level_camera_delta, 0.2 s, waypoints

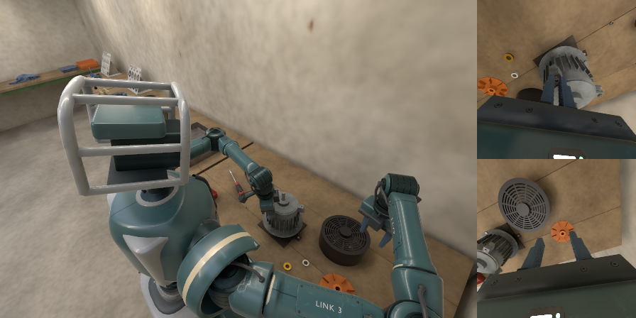R 348 617 372, -1 100 1, 51 1 -86, 50. L 61 696 550, 17 98 12, 5 -13 99, 10. Base. Camera 869, -6 61 79, 100 10 0

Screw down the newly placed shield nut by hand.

R500500500 L498500501510561508498 B500500500
